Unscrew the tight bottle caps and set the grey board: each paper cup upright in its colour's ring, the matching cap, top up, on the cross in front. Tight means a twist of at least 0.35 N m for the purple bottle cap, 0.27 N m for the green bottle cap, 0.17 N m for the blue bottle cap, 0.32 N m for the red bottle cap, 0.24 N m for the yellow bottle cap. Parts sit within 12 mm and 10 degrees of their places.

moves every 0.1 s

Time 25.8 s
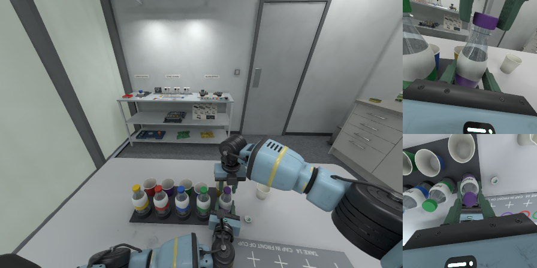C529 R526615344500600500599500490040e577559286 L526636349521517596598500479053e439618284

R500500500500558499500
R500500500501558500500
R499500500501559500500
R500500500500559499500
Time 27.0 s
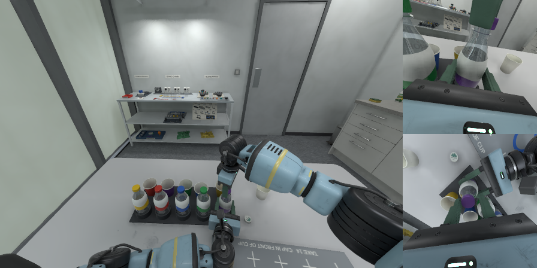C529 R526615344500600500450500413040e576562286 L526636349521517596598500479053e439618284

hold
R500500500500500500460
hold
hold
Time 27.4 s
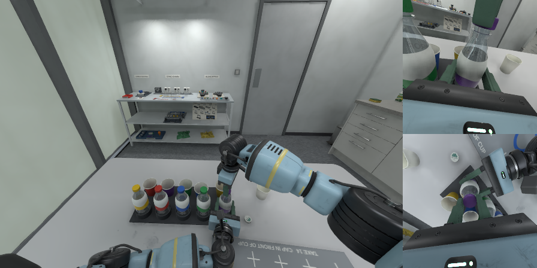C529 R526615344501600500450500413030e576562286 L526636348521517596598500479053e439618283

hold
R499501499500497501500
R499501499500485501500
R499501499499471500500
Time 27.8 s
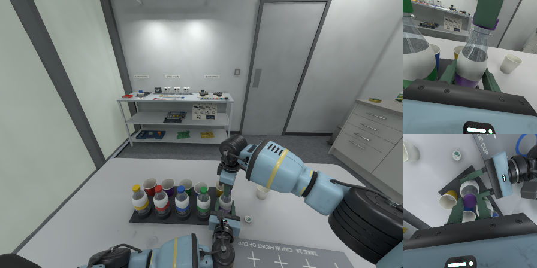C529 R526615344500600501463501407030e576562286 L526636348521516596598500479053e439618283

R499501499499456500500
R498501499499445501500
R499501499499441501500
R499501498498441501500
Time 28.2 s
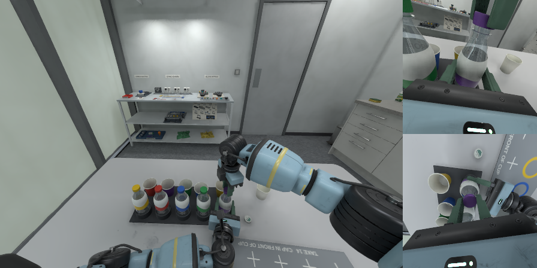C529 R526614344501600501539501408030e576561286 L526636348521517596598500479053e439618283

R499500498498441501500
R499500498498440501500
R499500498498440501500
R499500498498440501500
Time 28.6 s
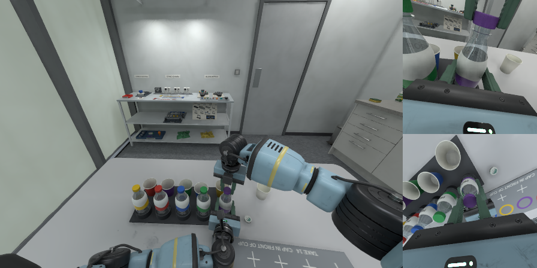C529 R526614344500600501596500471030e577559286 L526636348521517596598500479053e439618283

R499501498498440501500
R499501498499440500500
R499501498499441501500
R499501498498441501500
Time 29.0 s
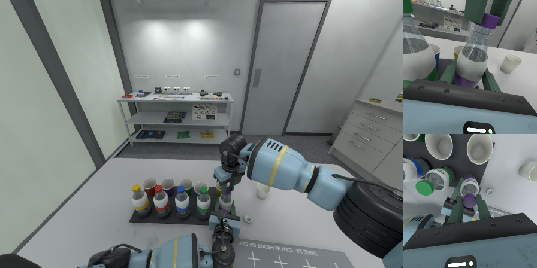C529 R526614344501600501589499546030e577558286 L526636348521517596598500479053e439618283

R499501498498440501500
R499501498498440501500
R499501498497440501500
R499501498497440501500
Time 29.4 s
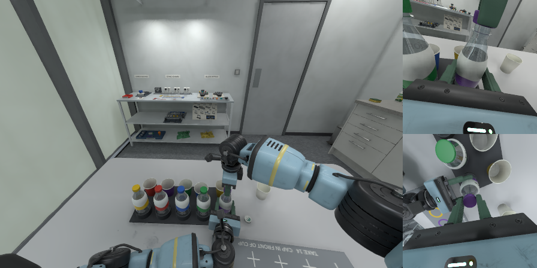C529 R526614344501600502512498599030e577557286 L526636348521518596598500479053e439618284

R499500497497440500500
R499500497497440500500
R499500497497441500500
R500500497497440500500
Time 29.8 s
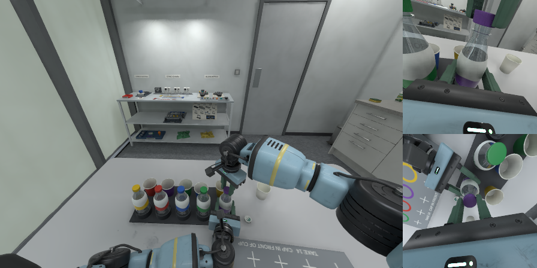C529 R526614344500600502431498573030e577556286 L526636348521517596598499479053e439618283

R500501497497440500500
R500501498497441499500
R500501498498441499500
R500500498498442499500
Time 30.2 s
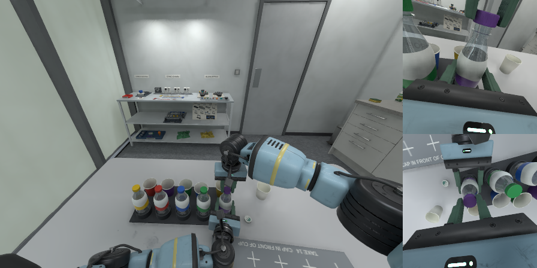C529 R526614344499600501400499495030e578555286 L526636348521517596598499479053e439618283

R500500498498450499500
R500501498499461499511
R500501498499477500500
hold
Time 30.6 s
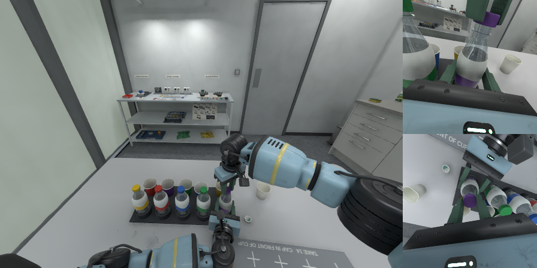C529 R526614344499600501413500450030e578555286 L526636348521516596598499479053e439618283

hold
R499501499
hold
R500500500500502499510
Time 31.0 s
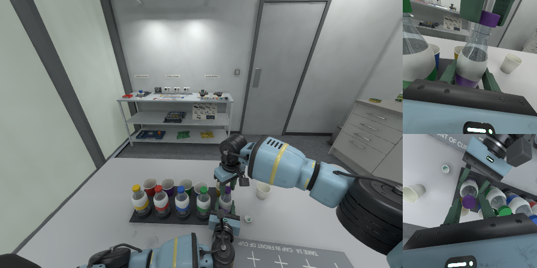C529 R526614344500600500413500450047e577555286 L526636349521517596598500479053e439618284

R500500500500514499500
R500500500500528500500
R500500500500541500500
R500500500500550500500
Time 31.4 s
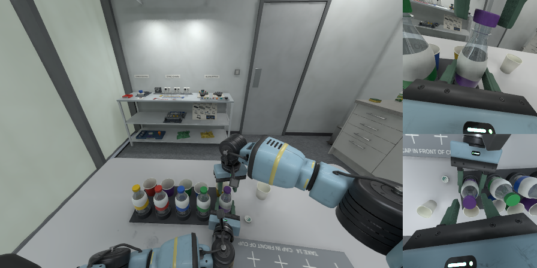C529 R526614344500600500400500495051e577555286 L526636349521517596598500479053e439618284

R500500500500554500500
R500500500500556499500
R500500500500556499500
R500500500501556499500
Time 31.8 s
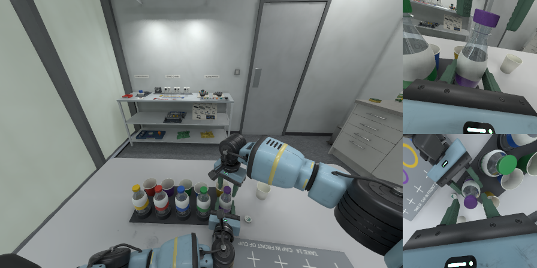C529 R526614344500600500429500570051e577556286 L526636349521517596598500479053e439618284

R501500500504554499500
R500500501507553499500
R500500501509551499500
R501500501511550499500
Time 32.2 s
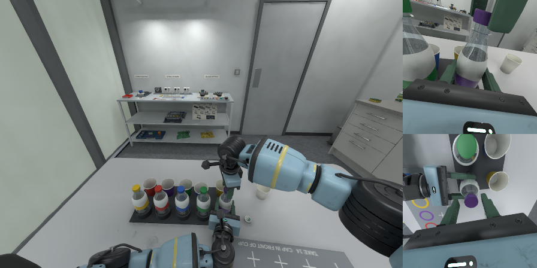C529 R526614344505599509498491600051e579556286 L526636349521517596598500479053e439618284

R501500501514549500500e506504498
R500500501516548502500
R500500501517548504500
R501499501518547506500
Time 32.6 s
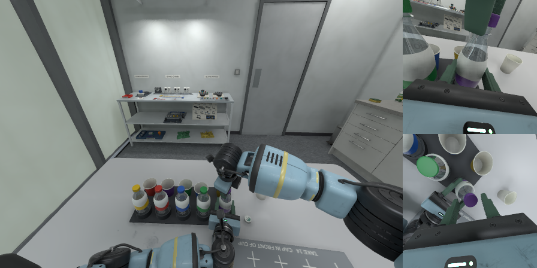C529 R526614345513596526564472572051e581558285 L526636349521517596598500479053e439618284

R501499501519546507500
R500499501520546510500
R500499501522547513500
R500498501523547516500
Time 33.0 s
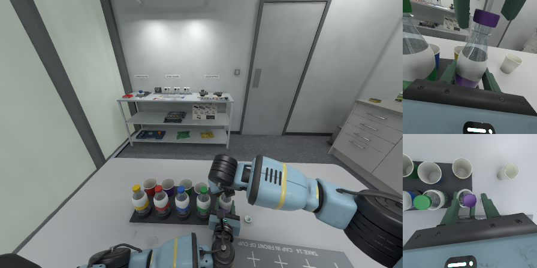C529 R526613345522588543596474504051e582562284 L526636349521517596598500479053e439618284

R500498501521545517490
R500499501517538516500
R500500500513527513460
R500500500507514507460
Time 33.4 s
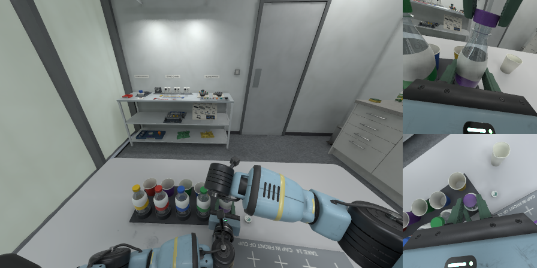C529 R526613345527582551589499455030e581569283 L526636349521517596598500479053e439618284

hold
hold
R499500501500497501500
R499500501501487501500
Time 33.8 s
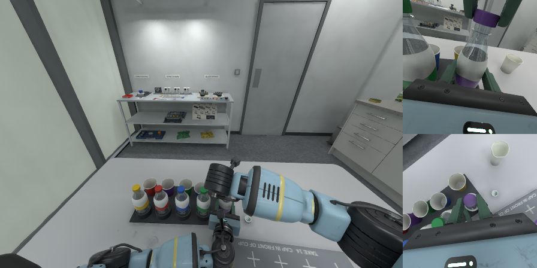C529 R526613345526582551590499457030e581570283 L526636349521517596598500479053e439618284

R499500501501476502500
R498500500500467502500
R497500500500461502500
R496500500499458502500
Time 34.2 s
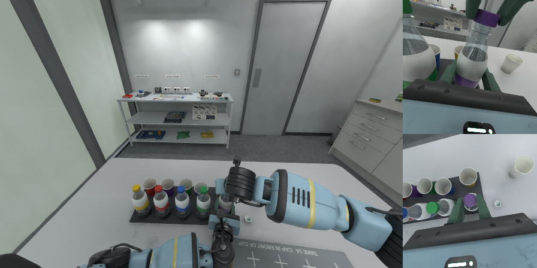C529 R526613345498582557600499506030e593568278 L526636349521517596598501479053e439618284

R496499499499458502500
R495499499499459502500
R495499498499461502500e518487492
R495498498499464502500e512488495
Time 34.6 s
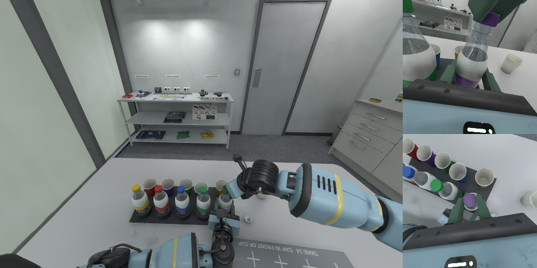C529 R525612345467583546580498561029e604564273 L526636349521517596598500479053e439618284

R496498497499466503500e506495497
R496498497499466503500
R495498497499466502500
R496499497499466501500
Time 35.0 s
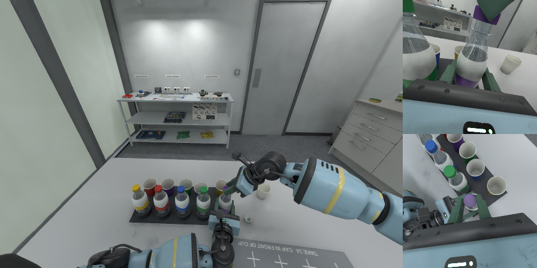C529 R525611345448582524541499591029e604563273 L526636348521517596598499479053e439618283

R496499497499469501500
R497499498499473501500
R500500499499484500500
R501501499500494500500
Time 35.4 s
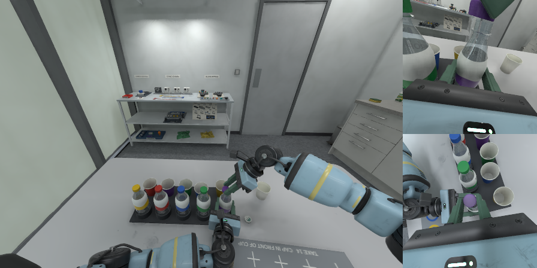C529 R524611344443582506510500599029e598565276 L526636348521517596598500479053e439618283

hold
R500500500
R500499500 L500500500500500500523
R503491498499503499500
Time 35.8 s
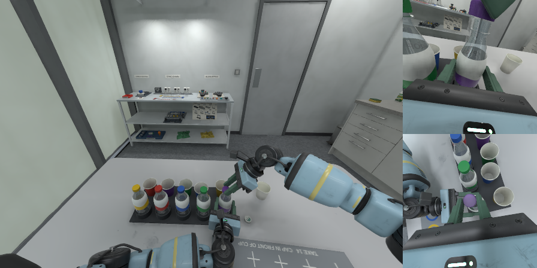C529 R524611344443582506511500599029e598565276 L526636348521517596598500479067e439618283

R508484494500506499500 L500500499
R519496484500514500500 L498498492
R530517474500522500500 L496497482
R537531467500527500500 L495495473
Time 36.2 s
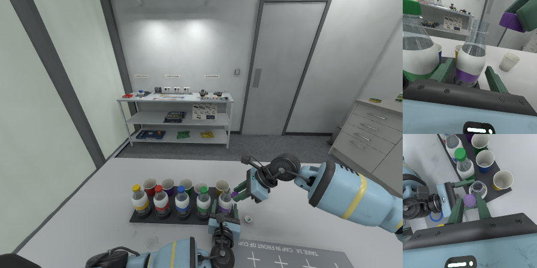C529 R534612336447582520535499594029e610564268 L525635343521518596598500479076e438619282

R538532466500529500500 L494494467
R539533465499529500500 L492494465e490506489
R538533465500529500500 L491494466e490506490
R539534465500530500500 L492496472
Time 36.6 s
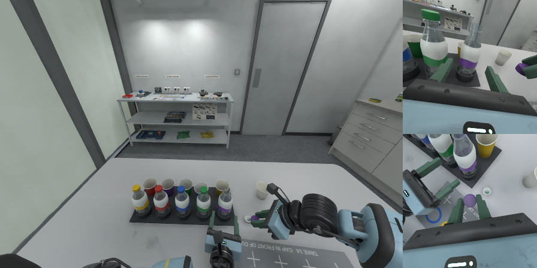C529 R551627320460582541571499570029e627568248 L522632329521518596598500479076e434621277

R540534466500529500500 L494500479500501500500
R539531468500528500500 L496499490
R536530469500527500500
R529524476500521500500 L500500500
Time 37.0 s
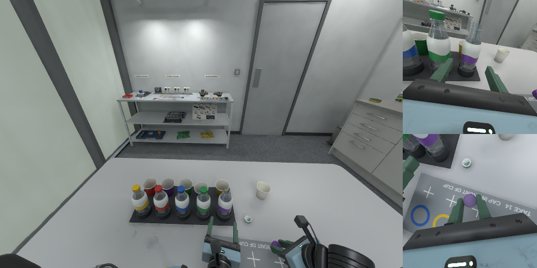C529 R567640306479582553593500536029e633575229 L520632325522517596597500478076e431623275

R521517483500515500500
R511508491500508500500
hold
hold
hold
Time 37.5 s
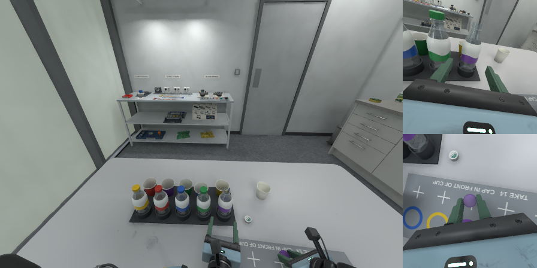C529 R571643303484582555596500527029e634577223 L520632325522517596598500478076e431623275

hold
R501509499
R502517499
R502520499e497506502
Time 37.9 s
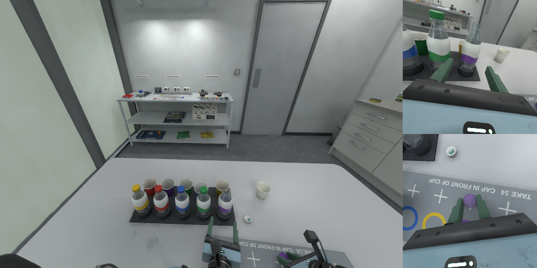C529 R571648303484582555596500527029e634578222 L520632325522517596598500478076e431623275

R501518499e497505503
R501514500
R500512499
R500506500
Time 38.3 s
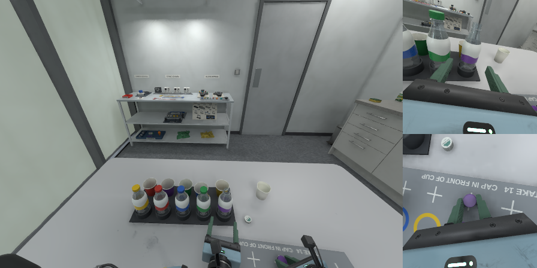C529 R572654303484582555596500527029e633581223 L520632325522517596598500478076e431623275

hold
hold
R500500500500500500515
hold
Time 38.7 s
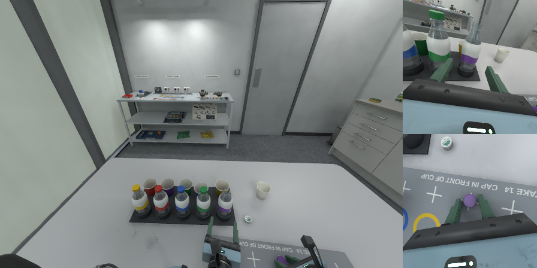C529 R572654303484582555596500527044e632581223 L520632325522517596598500478076e431623275

hold
R499500500
R499498500
R500486497500501500500
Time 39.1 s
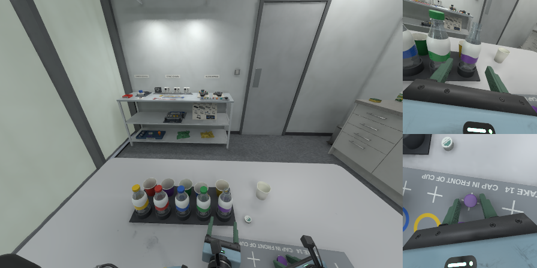C529 R571653302485582555596500527044e632581223 L520632325522517596598500478076e431623275

R501472496499504502500
R495458501494516508500
R488450510490529514500e498491519
R479451519487538518500e490498536
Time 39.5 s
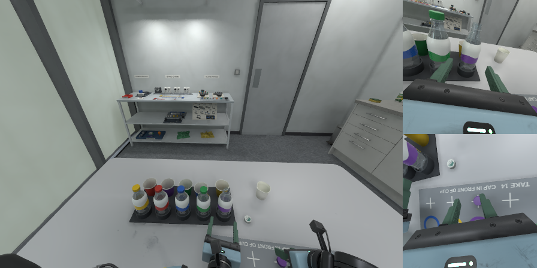C529 R568635305488585551599516496044e634577225 L520632325522517596598500478076e431623275

R473454525485542519503e481504549
R468461529483544518500e471507559
R465465532483545516500e462506563
R462471535483545513500e452504564
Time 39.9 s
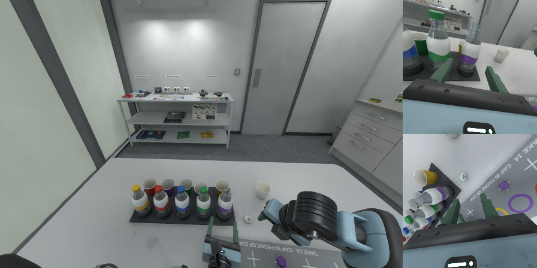C529 R554618317493593536567531433047e622579249 L520632325522517596598500478076e431623275

R460475537483545511500e445500561
R458477538484546509500e439495557
R458480538484546506500
R460482535485542503500
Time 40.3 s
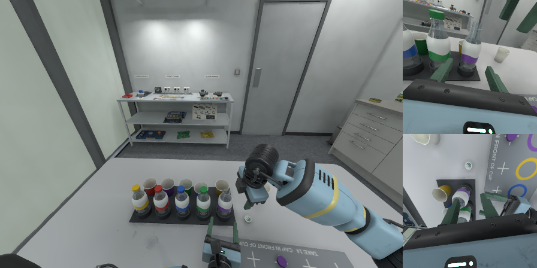C529 R536609333498599514506514401047e596577273 L520632325522517596598500478076e431623275

R463483533487539501500
R471487526490532500500
R479491519494523499500
R489496511497513499500
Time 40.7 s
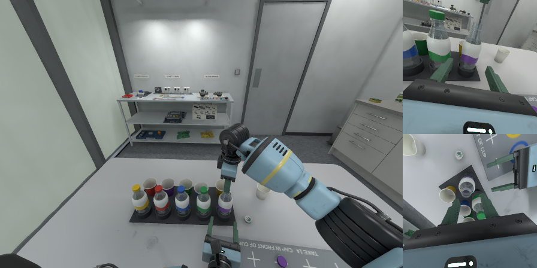C529 R524603343500600500465500406047e573569285 L520632325522517596598500478076e432623275

hold
R501500501
hold
hold
hold
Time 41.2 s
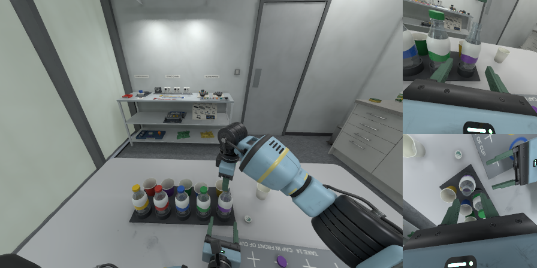C529 R524603343501600500463500407047e571568285 L520632325522517596598500478076e431623275

B500501500
B499506500
B497514500
B495522501
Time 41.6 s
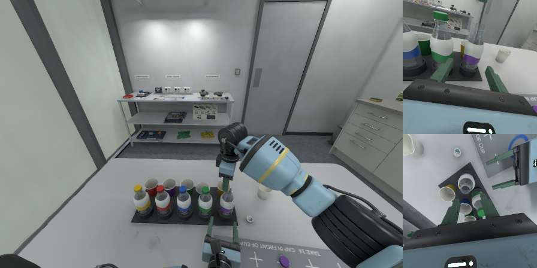C529 R524604343500600500463500407047e570568285 L520632325522517596598500478076e430623275

B494528501
B494530501
B494530501
B494527501
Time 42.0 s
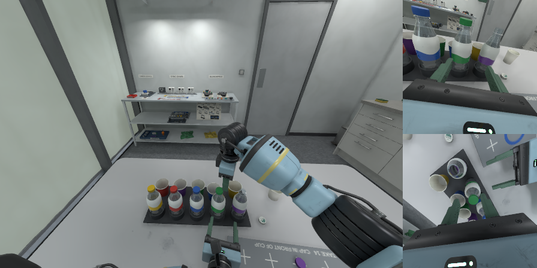C529 R524603343501600500463500407047e573568285 L520632325522517596598500478076e433623275

B495522500
B497515500
hold
hold
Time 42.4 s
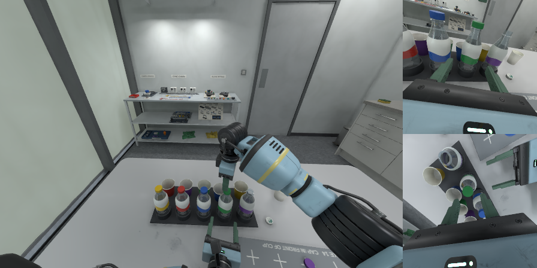C529 R525603343501600500463500407047e572568285 L520632325522517596597500478076e432623275

hold
hold
hold
hold
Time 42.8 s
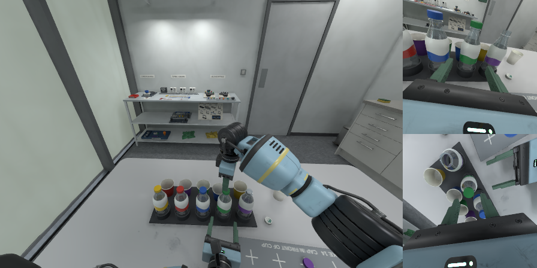C529 R524603343501600500463500407047e571568285 L520632325522517596598500478076e432623275

hold
hold
R500505500 L502501511
R500511501 L504503523
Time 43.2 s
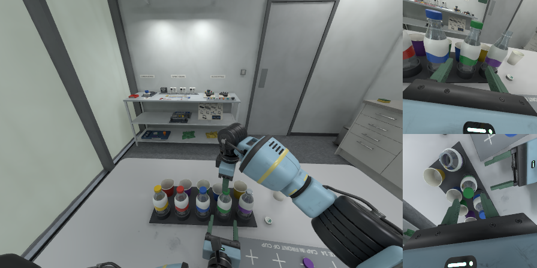C529 R524605344501600500463500407047e571568285 L521633328522517596598500478076e432622276

R501516502 L506504532
R502517502 L507505534500500500497
R501516500 L507505531
R500514500 L505504527
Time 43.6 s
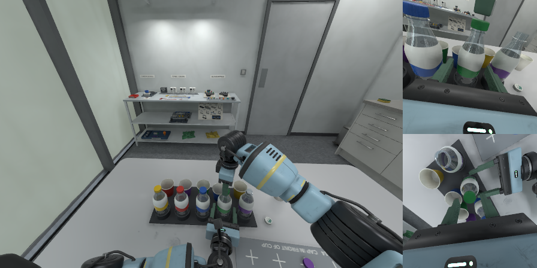C529 R525612344500600500463500407047e571571284 L524635341522517596598500478073e435620281

R500512500 L505504522
R500510500 L504503519500500500482
L503502511
R500501500500500501500
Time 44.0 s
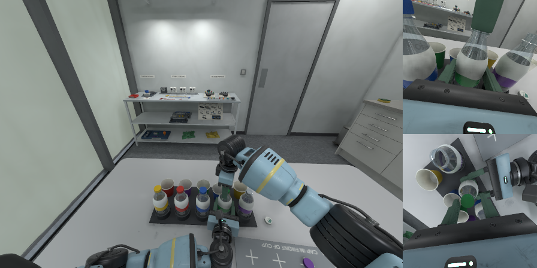C529 R525615344500600500463500407047e571573284 L525636348522517596598500478057e438618283

hold
L499501500500500500495
hold
R500500500500500500460 L500501500500500500492
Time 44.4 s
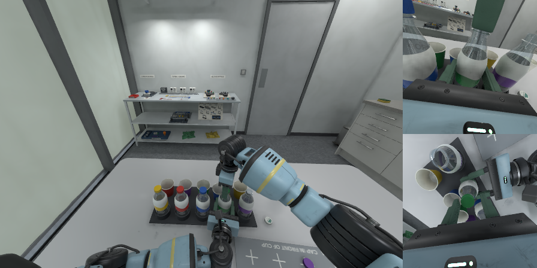C529 R525615344500600500463500407047e571573284 L525636348522517596598500478055e438618283

R500500500500500500460
R500500500500500500460
R498500499500500500470 L500501502499500501500
R499500499500497500500
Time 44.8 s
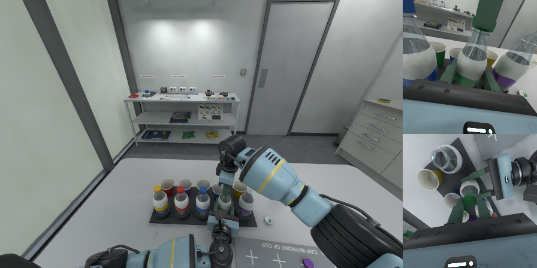C529 R525615344500600500463500407029e571573284 L525636348522517596598499478053e438618283

R499500499500485500500
R499500499499471500500
R499500500499457500500
R499500500499446500500
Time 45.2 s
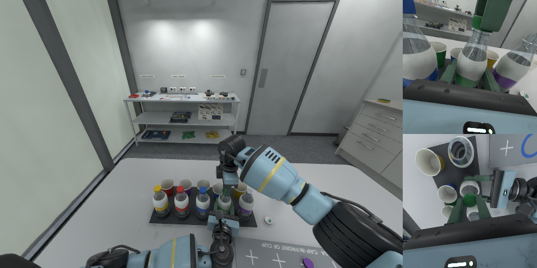C529 R525615344500600500509500400029e572572284 L525636348521517596598500479053e438618283

R499500499499442501500
R499500499499442501500
R499500499499443501500
R499500499499443501500
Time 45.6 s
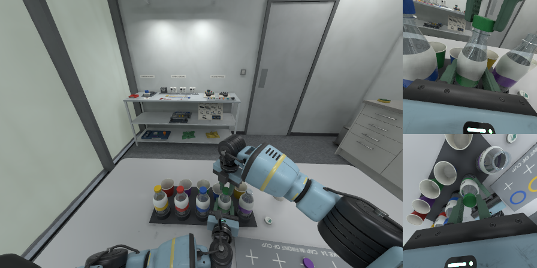C529 R525615344500600501581500441029e574568285 L525636348522517596598500478053e438618283

R499500499499442501500
R499501499499442500500
R499501499499442500500
R499501499499443501500
